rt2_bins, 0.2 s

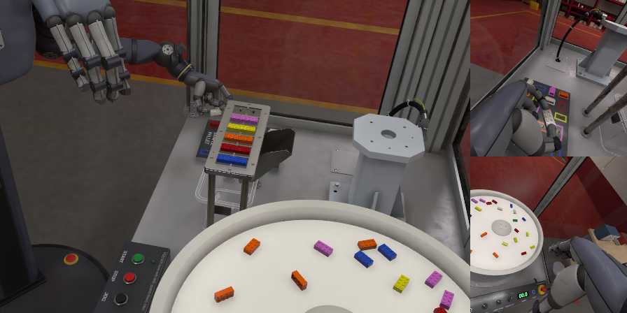R 610 -11 1381, 0 0 -100, 100 0 0, 96, tips 15 -12 123, 21 106 124, 4 106 125, -13 107 122, -28 104 102. L 189 580 843, 71 -30 -64, -36 -93 4, 16, tips 17 -25 107, 18 -67 108, 7 -45 62, -10 -42 56, -22 -42 51. Base. Camera 1146 -297 1721, -55 56 -62, 68 73 6

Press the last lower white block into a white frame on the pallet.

0 128 128 128 128 128 128 0 128 128 128 128 128 128 128 128 128 128 128 128 128 128 128 122 125 102 131 122 130 253 128 128 128 128 128 128 128 128 128 128 128 128 128 128 128 128 128 128
